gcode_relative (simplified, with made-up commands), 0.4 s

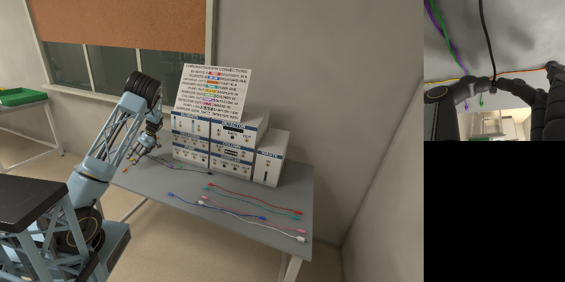R 774 118 56, 5 38 -92, -94 34 9, 7, tips 0 -17 158, 30 98 175, 0 13 161, -30 94 177. Base. Camera -340 -492 774, 88 13 -45, 16 -99 4

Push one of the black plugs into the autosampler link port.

G91 G1 X-37.1 Y-25.4 Z59.6 A0.0 B-0.2 C-4.1 S0.0
M100 (thumb) 0.0 1.8 -1.3
M100 (middle) 0.0 -2.1 -1.5
M100 (ring) 0.0 0.1 -1.1
